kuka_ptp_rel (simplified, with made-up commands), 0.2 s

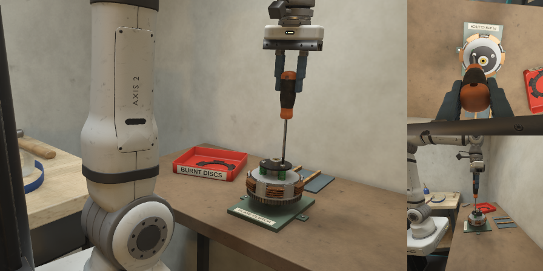R joints -1 -3 98 0 86 162, 445 9 296, -2 0 -100, -34 94 0, 31. Torso joints 392. Camera -158 -445 384, 61 75 -26, 78 -63 2

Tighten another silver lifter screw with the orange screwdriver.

PTP_REL {A1 -0.40, A2 -0.16, A3 0.19, A4 -0.58, A5 0.00, A6 -24.35}
GRIP(0.2)
